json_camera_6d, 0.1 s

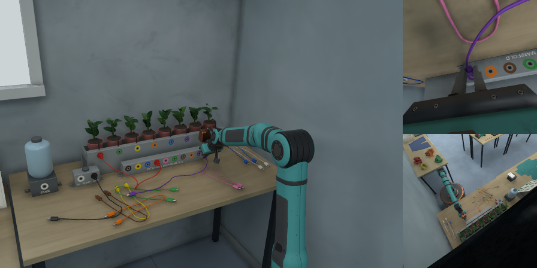R 15 114 1889, -37 44 82, -86 16 -48, 16. Camera 910, 5 -91 -40
{"arm": {"position": [0.015, 0.114, 1.889], "rotation": [0.343, 0.884, -0.318, -0.863, 0.163, -0.479], "gripper": 0.016}}

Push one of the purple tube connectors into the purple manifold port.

{"arm": {"position": [0.015, 0.114, 1.889], "rotation": [0.344, 0.884, -0.317, -0.863, 0.164, -0.478], "gripper": 0.000}}
